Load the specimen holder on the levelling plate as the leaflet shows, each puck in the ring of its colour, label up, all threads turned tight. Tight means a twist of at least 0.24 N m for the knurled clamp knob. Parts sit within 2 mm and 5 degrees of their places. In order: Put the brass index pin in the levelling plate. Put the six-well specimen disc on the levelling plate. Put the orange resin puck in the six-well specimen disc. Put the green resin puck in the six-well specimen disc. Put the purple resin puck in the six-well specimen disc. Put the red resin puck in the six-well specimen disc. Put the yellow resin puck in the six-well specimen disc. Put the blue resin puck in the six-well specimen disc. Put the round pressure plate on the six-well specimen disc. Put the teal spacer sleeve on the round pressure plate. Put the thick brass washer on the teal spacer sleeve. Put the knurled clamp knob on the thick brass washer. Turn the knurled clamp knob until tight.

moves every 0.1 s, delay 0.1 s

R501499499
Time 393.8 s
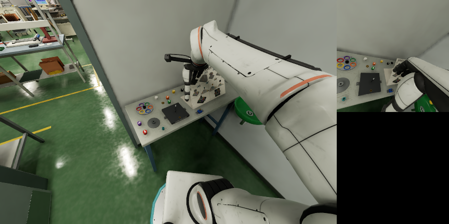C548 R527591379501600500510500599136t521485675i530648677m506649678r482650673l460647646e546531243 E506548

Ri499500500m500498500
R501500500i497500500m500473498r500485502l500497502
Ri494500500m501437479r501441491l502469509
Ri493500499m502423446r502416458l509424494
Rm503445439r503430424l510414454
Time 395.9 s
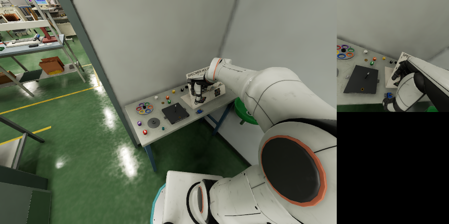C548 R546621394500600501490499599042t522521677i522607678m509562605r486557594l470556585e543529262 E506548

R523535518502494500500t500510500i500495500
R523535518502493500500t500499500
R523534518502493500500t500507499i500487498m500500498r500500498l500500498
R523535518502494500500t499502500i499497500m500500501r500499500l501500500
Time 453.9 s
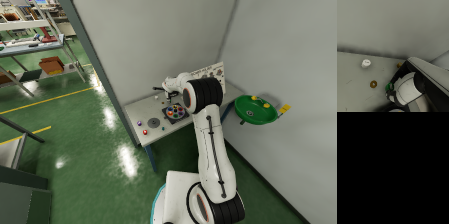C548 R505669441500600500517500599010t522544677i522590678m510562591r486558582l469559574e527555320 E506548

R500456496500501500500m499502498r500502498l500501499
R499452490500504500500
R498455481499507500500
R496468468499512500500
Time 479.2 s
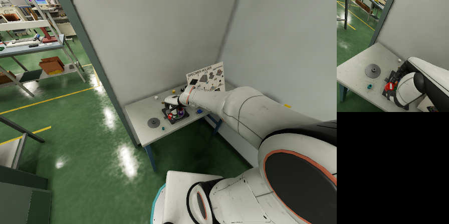C548 R509644378500600500446500584011t521544676i522590677m509564589r485561580l469559572e543529263 E506548

R528500543501489499500
R524500545501489499500
R522501546500490500500
R521502546501490500500
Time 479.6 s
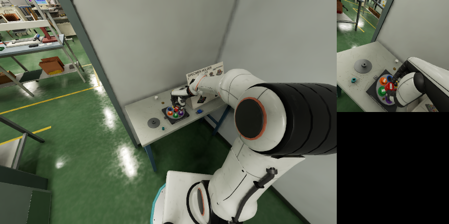C548 R520644397500600499433501574011t521544676i522590677m509564589r485561580l469559572e544533285 E506548

R520509544501490500500
R517521537501492500500
R512530526501495500500
R506532512
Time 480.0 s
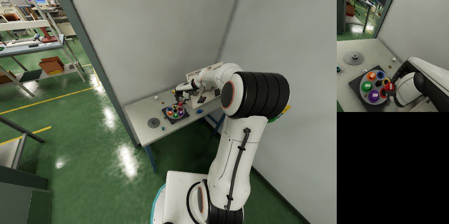C548 R527651413500600499424501566011t521544676i522590677m509564589r485561580l469559572e546540301 E506548

R502528503502499500500
R500520499
R500511498
hold
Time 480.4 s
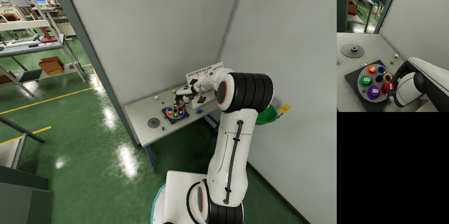C548 R528662415500600500423500564011t521544676i522590677m509564589r485561580l469559572e548545309 E506548

R500500499
hold
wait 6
R500499498
hold
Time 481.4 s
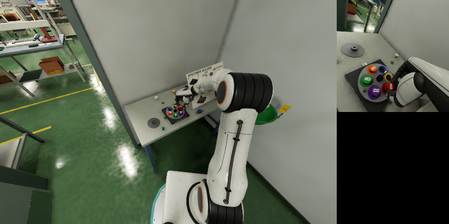C548 R528663415500600500423500564011t521544676i522590677m509564589r485561580l469559572e548545309 E506548

hold
hold
R500501499
R500503499t500508498i501491498
R500504499
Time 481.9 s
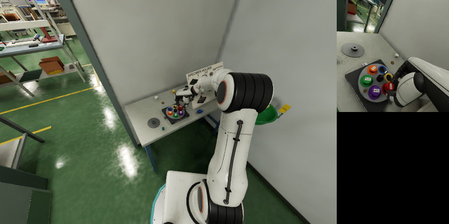C548 R528663415500600500423500564011t521544676i522590677m509564589r485561580l469559572e548545310 E506548

R500504499
R500504499
R501503499
R501501499
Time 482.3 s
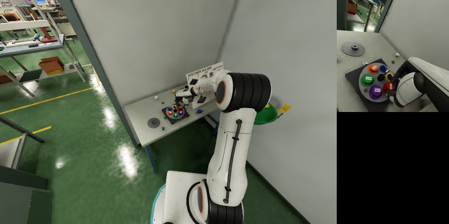C548 R528665415500600500423500564011t521544676i522590678m509564589r485561580l469559572e548546310 E506548

hold
hold
R500501498
R501502498
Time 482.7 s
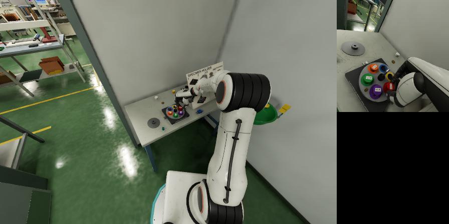C548 R528666415500600500423500564011t521544676i522590678m509564589r485561580l469559572e548546311 E506548

R501502498
hold
R500500499
hold
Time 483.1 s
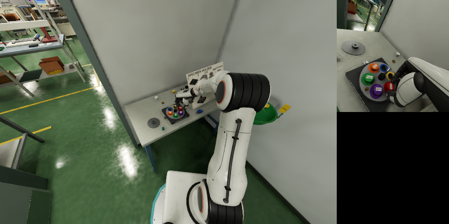C548 R528667415500600500423500564011t521544676i522590678m509564589r485561580l469559572e548546311 E506548

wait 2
Rt501504499i501495499
Rt501500500i500499500
Rt500499500i500501500
Rt500498500i500502500
Rt500498500i500502500
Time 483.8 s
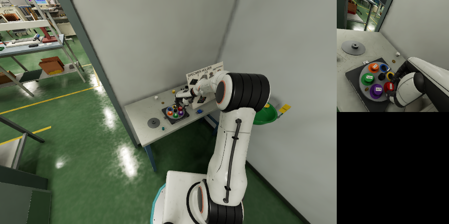C548 R528667415500600500423500564013t521543676i522591678m509564589r485561580l469559572e548546311 E506548

Rt500497500i500503500
Rt500496500i500503500m500499502r500499501l500499501
Rt500496500i500503500m500499507r500500505l501498505
Rm500499508r500498505l500498505
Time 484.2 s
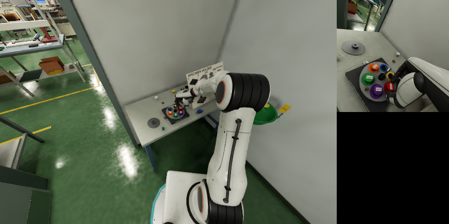C548 R528667415500600500423500564018t521540676i522594678m509564589r485560580l469559572e548546311 E506548

Rt501498500m500499506r501496506l501498508
Rm500497506r501498508l500499505
Rm500498506r500499506l501500504
R501494499r499501505l501500502
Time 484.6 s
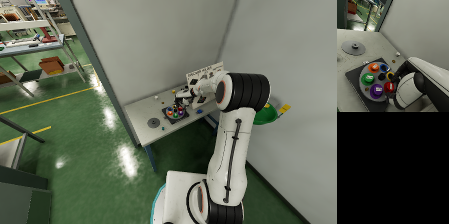C548 R528667415500600500423500564020t521537676i522597678m509560599r486557590l469556581e548546311 E506548

R501487499m499500503l501500502
R501478499m499501503r500500502l500500502
R500469499l500499502
R500467499
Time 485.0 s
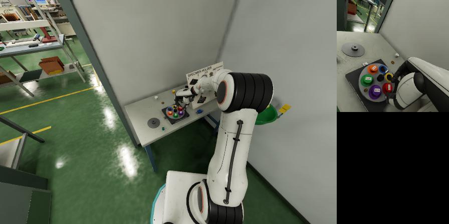C548 R528662414500600501423500564020t521537676i522597678m509560603r486557593l469556583e548545308 E506548

R500469499m500502502
R501477499
R501483499m500501501l501500500
R501491499
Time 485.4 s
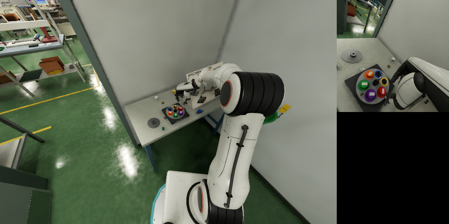C548 R528649415500600501423500564021t521537676i522597678m509562605r486557593l469555584e547541303 E506548

R500495499
hold
hold
hold
B501498503
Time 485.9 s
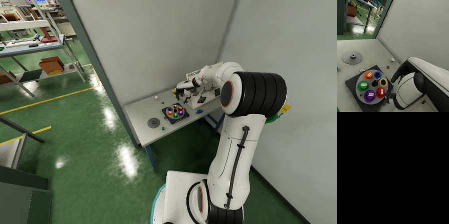C548 R528647414500600500423500564021t521537676i522597678m509562605r486557593l470555584e547541303 E506548

B505492510
B511484521
B518476532
B524469542
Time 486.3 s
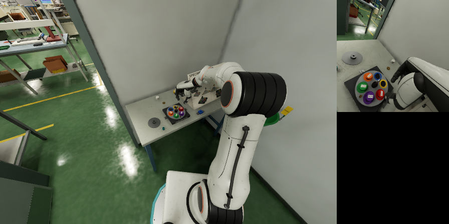C548 R528647415500600501423500564021t521537676i522597678m509562605r486557593l470555584e548541303 E506548

B528463551
B532457559
B536453565
B539451569
